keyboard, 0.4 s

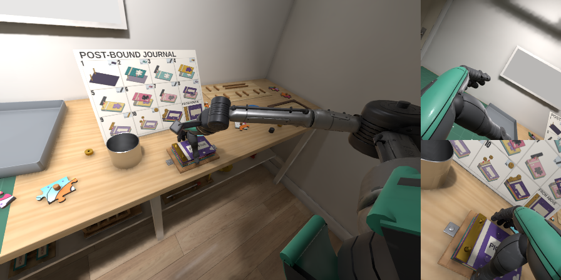R -17 399 410, 0 100 -3, -55 3 84, 96, tips 15 -13 123, 21 106 124, 4 106 125, -13 107 121, -28 104 102. L -469 153 -114, 17 14 98, 89 41 -21, 96, tips 15 12 123, 21 -106 124, 4 -106 125, -13 -107 122, -28 -104 102. Base. Head -37 29. Camera 439, 10 65 76, 99 -15 0

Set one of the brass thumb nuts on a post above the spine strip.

R> d5 r46 w4
